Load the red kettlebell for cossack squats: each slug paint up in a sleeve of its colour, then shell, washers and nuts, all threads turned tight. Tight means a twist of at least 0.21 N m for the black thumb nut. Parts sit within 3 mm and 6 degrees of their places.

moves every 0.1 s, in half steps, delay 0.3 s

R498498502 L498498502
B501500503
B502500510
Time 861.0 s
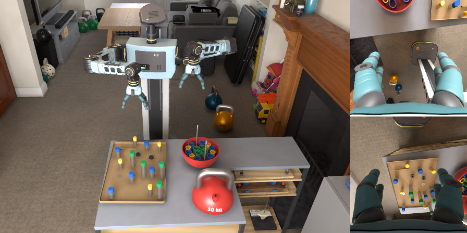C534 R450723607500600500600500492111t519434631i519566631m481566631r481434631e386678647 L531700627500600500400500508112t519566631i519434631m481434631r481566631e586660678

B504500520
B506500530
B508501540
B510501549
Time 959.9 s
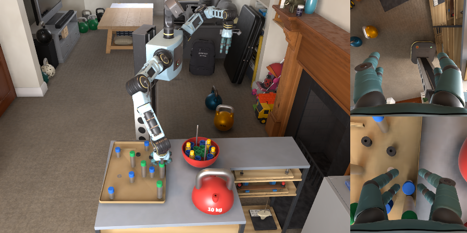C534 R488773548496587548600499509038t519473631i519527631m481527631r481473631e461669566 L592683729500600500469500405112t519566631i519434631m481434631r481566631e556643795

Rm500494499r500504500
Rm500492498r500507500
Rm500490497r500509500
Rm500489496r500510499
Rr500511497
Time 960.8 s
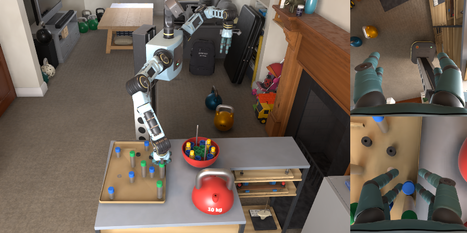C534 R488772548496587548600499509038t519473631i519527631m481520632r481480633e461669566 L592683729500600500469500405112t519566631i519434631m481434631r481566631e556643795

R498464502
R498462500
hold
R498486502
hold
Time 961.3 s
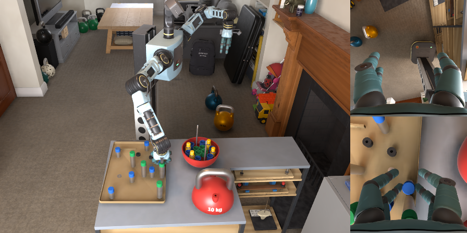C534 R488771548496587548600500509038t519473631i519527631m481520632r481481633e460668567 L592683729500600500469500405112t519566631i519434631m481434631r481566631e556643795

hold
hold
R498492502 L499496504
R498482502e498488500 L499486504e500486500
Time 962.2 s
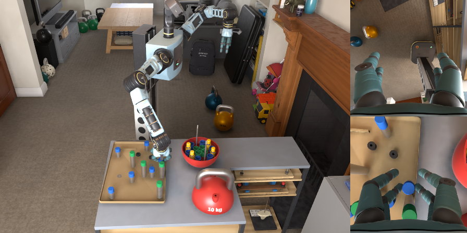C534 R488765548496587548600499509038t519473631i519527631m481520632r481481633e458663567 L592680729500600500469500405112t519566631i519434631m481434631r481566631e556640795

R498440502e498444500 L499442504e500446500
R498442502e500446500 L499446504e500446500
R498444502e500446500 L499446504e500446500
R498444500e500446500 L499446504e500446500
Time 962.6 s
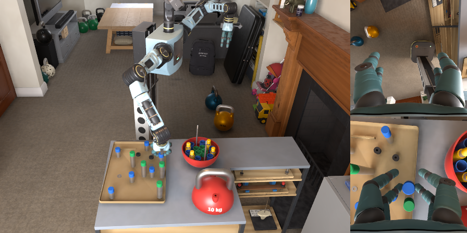C534 R488756548496587548600499509038t519473631i519527631m481520632r481481633e457656568 L592671729500600500469500405112t519566631i519434631m481434631r481566631e556632795

R498444500e500446500 L496448503e500446500
R498444502e500446500 L496448503e500446500
R500448502e502448500 L498450502e500448500
R500458502e506454497 L499458504e500452502
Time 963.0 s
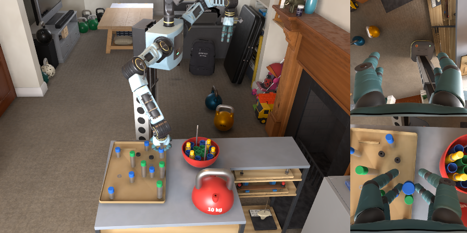C534 R488746548496587548600499509038t519473631i519527631m481520632r481481633e457645568 L592661729500600500469500405112t519566631i519434631m481434631r481566631e556622795

R500472502 Le500466502
hold
hold
R498496502498500500500
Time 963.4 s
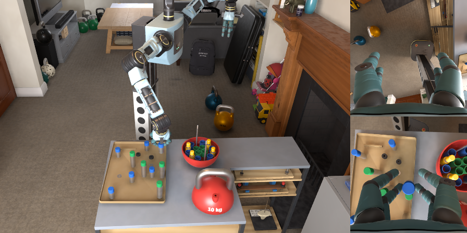C534 R488739548496587548600499509038t519473631i519527631m481520632r481481633e458639567 L592654729500600500469500405112t519566631i519434631m481434631r481566631e556615795

hold
hold
hold
hold
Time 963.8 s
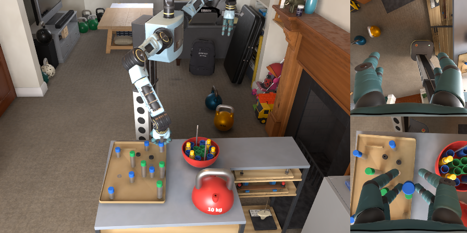C534 R488738548496587548600500509038t519473631i519527631m481520632r481481633e458637567 L592653729500600500469500405112t519566631i519434631m481434631r481566631e556613795

hold
Re509492496 Le500500500
hold
R498496502e516484497
R500494502e519484494
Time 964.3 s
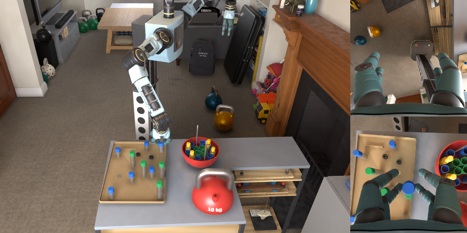C534 R488738548496588548600500509038t519473631i519527631m481520632r481481633e458636567 L592653729500600500469500405112t519566631i519434631m481434631r481566631e556613795

R507482507500506500500
R523466512500514500500
R554458524500530500500
R585460539500548500500
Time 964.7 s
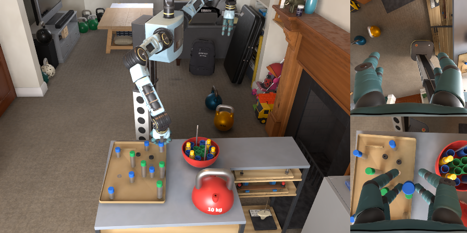C534 R488738548496588548600500509038t519473631i519527631m481520632r481481633e460635566 L592653729500600500469500405112t519566631i519434631m481434631r481566631e556613795

R611464548500562500500
R624466552500570498500
R628468553500572498500
R628468553500574498500
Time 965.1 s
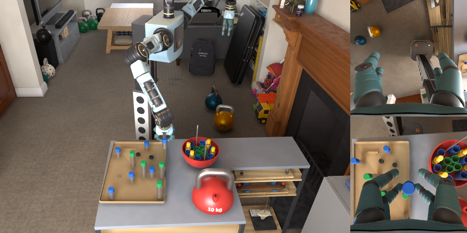C534 R497732552504588548600500491038t519473631i519527631m481520632r481481633e460629567 L592653729500600500469500405112t519566631i519434631m481434631r481566631e556613795

R628468553502574498500
R630468553502574498500
R631468555502576498500
R630468553500576498500
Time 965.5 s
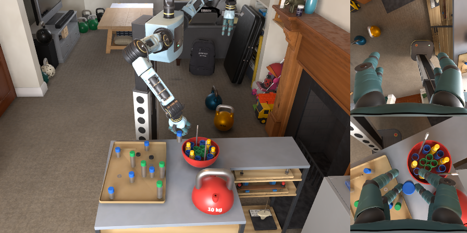C534 R518728560522588542589500454038t519473631i519527631m481520632r481481633e460627568 L592653729500600500469500405112t519566631i519434631m481434631r481566631e556613795

R625468549500578498500
R620470544500580498500
R597476530499584496500
R572482515499588496500
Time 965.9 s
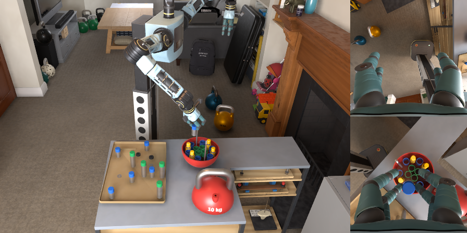C534 R539724567536588530563500422038t519473631i519527631m481520632r481481633e462627567 L592653729500600500469500405112t519566631i519434631m481434631r481566631e556613795

R547488499501592496500
R531494490501592496500
R519496482499594496500
R512498475497594496500
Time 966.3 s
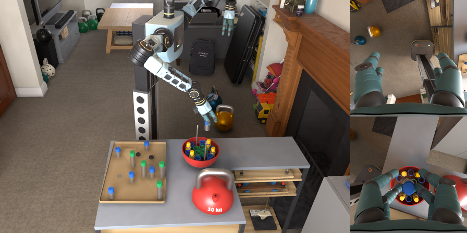C534 R555721571545589510521500402038t519473631i519527631m481520632r481481633e467629565 L592653729500600500469500405112t519566631i519434631m481434631r481566631e556613795

R507498470497596496500
R501500471497594496500
R498502470498594498500
R497504472498594498500
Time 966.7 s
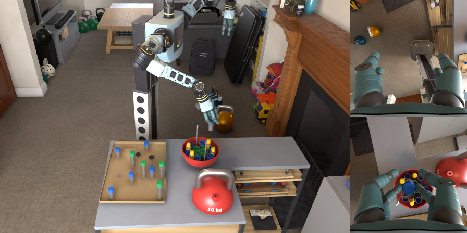C534 R558721568545588487471500404038t519473631i519527631m481520632r481481633e467636564 L592653729500600500469500405112t519566631i519434631m481434631r481566631e556613795

R497504474498588498500e516636519
R494504477498582500500e514664540
R487506476500580500500e514684564
R481510473500584502500e530692592
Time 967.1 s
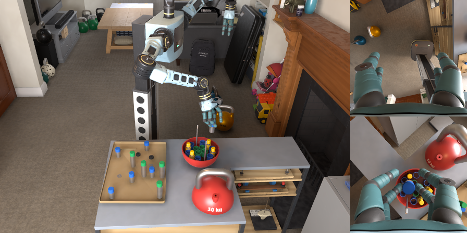C534 R558721563534588465428501431038t519473631i519527631m481520632r481481633e470651565 L592653729500600500469500405112t519566631i519434631m481434631r481566631e556613795

R479516474500590502500e554686614
R481520477500594502500e580666629
R484526481500594502500e600638638
R486532482500594502500e614608641
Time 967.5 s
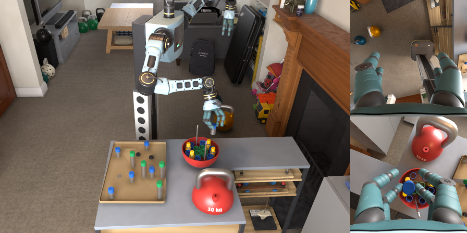C534 R557722558516587454405501469038t519473631i519527631m481520632r481481633e473680576 L592653729500600500469500405112t519566631i519434631m481434631r481566631e556613795

R487540484500594502500e625578645
R487554486500592502500e639550651
R488568492501584504500e645522650
R492584500501562504500e629500632
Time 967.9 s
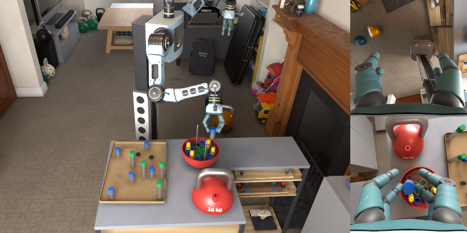C534 R555725553495588452401502514038t519473631i519527631m481520632r481481633e484696592 L592653729500600500469500405112t519566631i519434631m481434631r481566631e556613795

R495592507501540506500e604486606
R498590509e572484578
R500578510e549486552
R501554508e528490531
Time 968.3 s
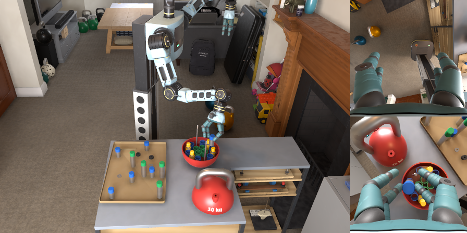C534 R552735550473588461419502558038t519473631i519527631m481520632r481480633e505702615 L592653730500600500469500405112t519566631i519434631m481434631r481566631e556613795

R501532506e516492517
hold
hold
hold
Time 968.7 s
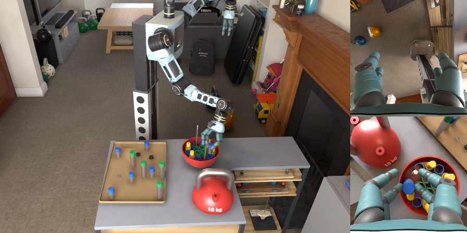C534 R552749551468587463424500565038t519473631i519527631m481520632r481480633e515700626 L592653730500600500469500405112t519566631i519434631m481434631r481566631e556613795

R498500502
hold
hold
hold
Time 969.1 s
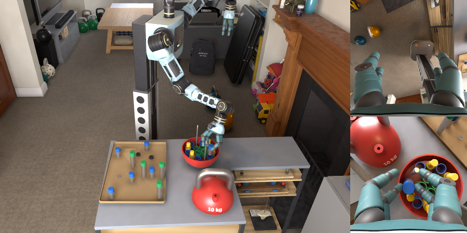C534 R552750551468587463424500565038t519473631i519527631m481520632r481480633e516699626 L592653730500600500469500405112t519566631i519434631m481434631r481566631e556613795

R502500500
R504504501e513494502
R502506500e513494504
hold
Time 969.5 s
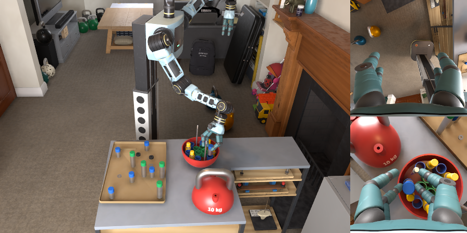C534 R552750551468587463424500565038t519473631i519527631m481520632r481480633e515699626 L592653730500600500469500405112t519566631i519434631m481434631r481566631e556613795

R500502500
hold
hold
hold
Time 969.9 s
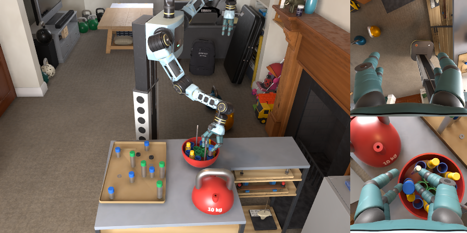C534 R553751551468587463424500565038t519473631i519527631m481520632r481480633e517699627 L592653730500600500469500405112t519566631i519434631m481434631r481566631e556613795

R498502500
R498508500e509494502
R498516500e513492506
R498520500e518490509
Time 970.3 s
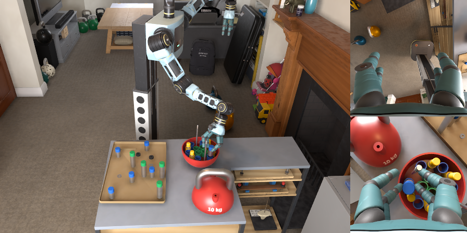C534 R553752551468587463424500565038t519473631i519527631m481520632r481480633e517699627 L592653730500600500469500405112t519566631i519434631m481434631r481566631e556613795

R498526500e520488508
R498528500e522486508
R498532500e526484507
R498532502e526484507
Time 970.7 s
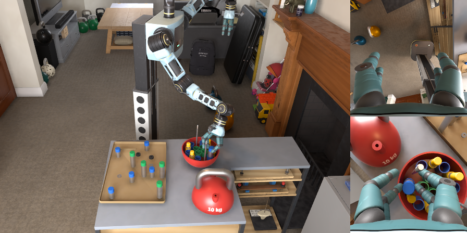C534 R553754551468587463424500565038t519473631i519527631m481520632r481481633e518698628 L592653730500600500469500405112t519566631i519434631m481434631r481566631e556613795

R500522502e521486504
hold
hold
hold
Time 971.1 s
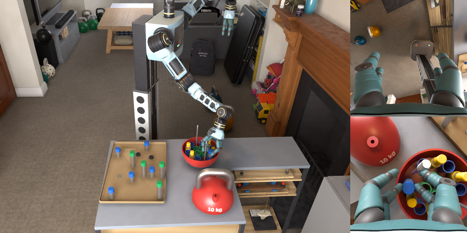C534 R553760551468587463424500565038t519473631i519527631m481520632r481481633e523695629 L592653730500600500469500405112t519566631i519434631m481434631r481566631e556613795

hold
hold
R498502500m500499500r500501499
Rm500499500r500499500
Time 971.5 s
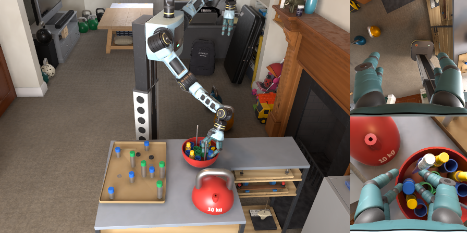C534 R553761551468587463424500565038t519473631i519527631m481520632r481481633e523695629 L592653730500600500469500405112t519566631i519434631m481434631r481566631e556613795

Rt500498500i500502500m500502500r500498500
R498496498t500499500i500501500m500502500r500498500
R498472498t500501500i500499500
R498444498t500501500i500499500
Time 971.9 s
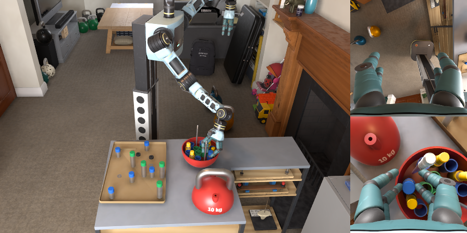C534 R553761551468587463424500565038t519473631i519527631m481521632r481479633e523695629 L592653730500600500469500405112t519566631i519434631m481434631r481566631e556613795

R498414498t500501500r500499500e505496517
R498394500m500501500r500498500e503498514
R496384499m500505499r500493499e498502502
R495380495500498500500m500504499r500494499e497504493
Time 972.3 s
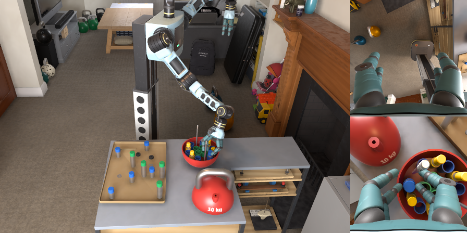C534 R553756551469587463424500565038t519473631i519527631m481523632r481478633e524695631 L592653730500600500469500405112t519566631i519434631m481434631r481566631e556613795

R487386476500488500500r500496499
R477396452500474500500r500499499
R464426419500456502500
R452460395500442502500
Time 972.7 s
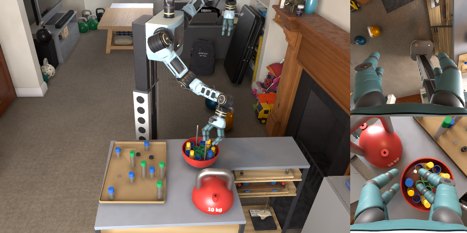C534 R553738551469587462423501564038t519473631i519527631m481526631r481473632e523695632 L592653730500600500469500405112t519566631i519434631m481434631r481566631e556613795

R444496378500434502500
R441516371500430500500
R438530369498426498500e436520419
R435534372498424498500e427516416
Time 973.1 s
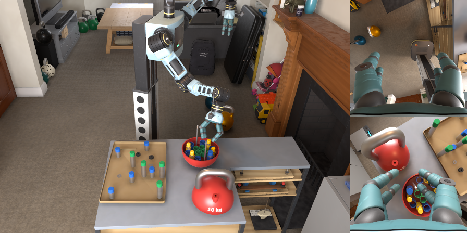C534 R547727536481588456408499540038t519473631i519527631m481527631r481472631e520697624 L592653730500600500469500405112t519566631i519434631m481434631r481566631e556613795

R427538382498418498500
R417540398500414498500
R404542425500410498500
R393542453498408498500
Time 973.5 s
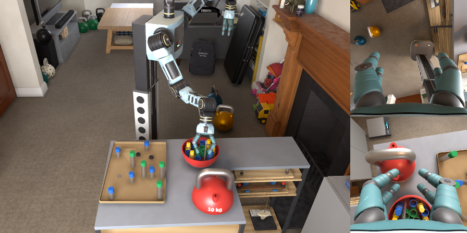C534 R537733515500588452400499499038t519473631i519527631m481527631r481472631e510699611 L592653730500600500469500405112t519566631i519434631m481434631r481566631e556613795

R384542490498408498500
R378540521498408498500r500501500
R377536550500414498500
R379534570500418498500
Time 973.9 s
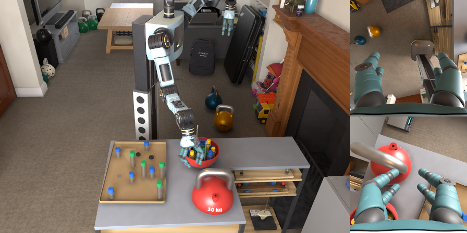C534 R525739506520588457410500457038t519473631i519527631m481527631r481472631e498700604 L592653729500600500469500405112t519566631i519434631m481434631r481566631e556613795

R383532581500424498500
R384534587500426498500
R386536587500428500500
R390542586502430500500
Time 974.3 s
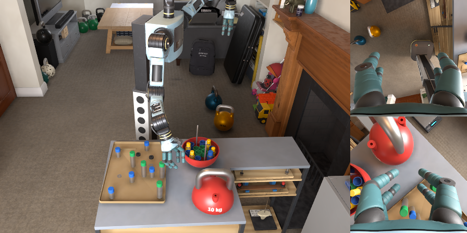C534 R504746515540588473444500417038t519473631i519527631m481527631r481473631e476703606 L592653729500600500469500405112t519566631i519434631m481434631r481566631e556613795

R404558573502442500500
R424574559502454500500
R452582538502470500500
R474578521
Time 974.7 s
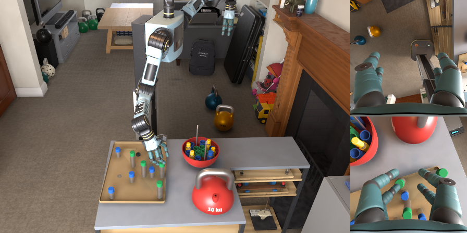C534 R489751527547587487475499403038t519473631i519527631m481527631r481473631e465702610 L592653730500600500469500405112t519566631i519434631m481434631r481566631e556613795

R490556510
hold
hold
hold
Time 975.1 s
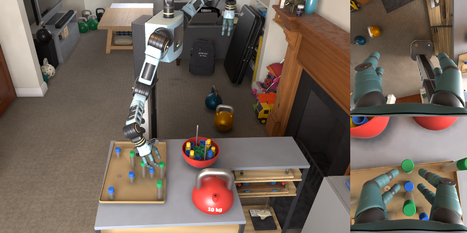C534 R481764533549587496492500400038t519473631i519527631m481527631r481473631e460701610 L592653729500600500469500405112t519566631i519434631m481434631r481566631e556613795

hold
R496514501
R494528499
R494536499
R496536499
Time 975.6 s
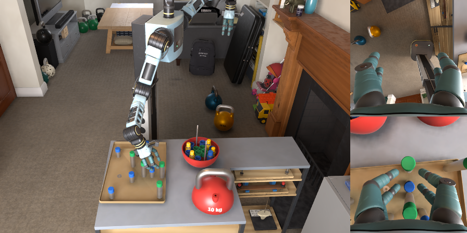C534 R481766534549587496492500400038t519473631i519527631m481527631r481473631e460701610 L592653730500600500469500405112t519566631i519434631m481434631r481566631e556613795

R496526501
hold
hold
hold
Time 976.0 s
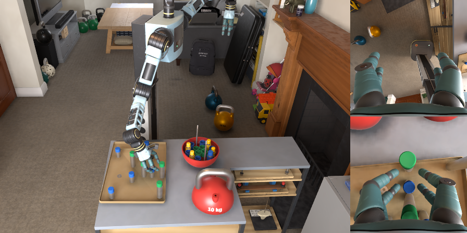C534 R480771533549587496492500400038t519473631i519527631m481527631r481473631e461700608 L592653729500600500469500405112t519566631i519434631m481434631r481566631e556613795

hold
Rm500491500r500509500
hold
hold
hold
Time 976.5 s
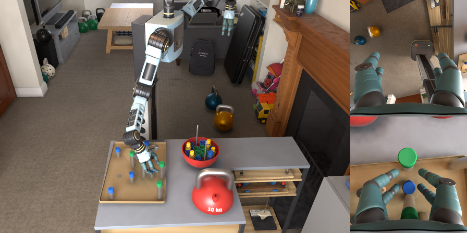C534 R480773533549587496492500400038t519473631i519527631m481527631r481473631e461700607 L592653730500600500469500405112t519566631i519434631m481434631r481566631e556613795

Rm500494500r500504500
Rm500492499r500506499
Rm500489498r500507499
Rm500488497r500509498
Rm500488496r500511497
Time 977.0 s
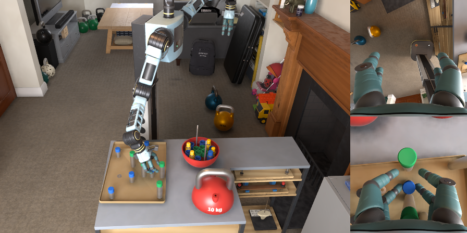C534 R480772533549587496492500400038t519473631i519527631m481520632r481480632e461700607 L592653729500600500469500405112t519566631i519434631m481434631r481566631e556613795

Rm500489496r500512496
hold
hold
hold
hold
R500500498
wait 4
R498480500
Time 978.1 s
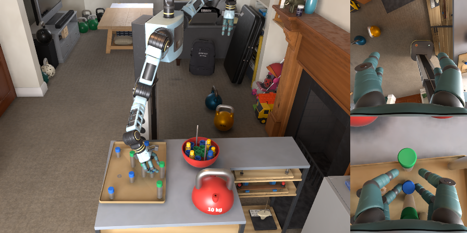C534 R480772533549587496492500400038t519473631i519527631m481519632r481480632e462700607 L592653730500600500469500405112t519566631i519434631m481434631r481566631e556613795

R498456502
R498428502
R498408502
R498398502
R498396502
